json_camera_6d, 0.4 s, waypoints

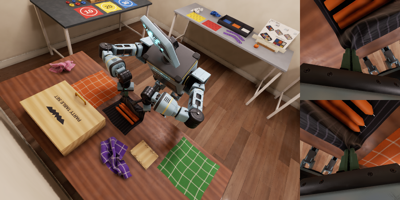R -176 -41 1196, -9 52 85, -99 1 -11, 2. L -32 72 1139, -9 53 84, -7 -85 52, 2. Base. Camera 1005, 19 -62 -76
{"right": {"position": [-0.176, -0.041, 1.196], "rotation": [0.064, 0.851, -0.521, -0.994, 0.009, -0.107], "gripper": 0.002}, "left": {"position": [-0.032, 0.072, 1.139], "rotation": [-0.993, 0.009, -0.117, -0.069, -0.850, 0.523], "gripper": 0.002}, "base": [0.000, 0.000, 0.000]}

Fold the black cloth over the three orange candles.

{"right": {"position": [-0.182, -0.039, 1.188], "rotation": [0.062, 0.860, -0.507, -0.995, 0.014, -0.097], "gripper": 0.000}, "left": {"position": [-0.035, 0.075, 1.130], "rotation": [-0.995, 0.022, -0.098, -0.070, -0.855, 0.514], "gripper": 0.000}, "base": [0.000, 0.000, 0.000]}
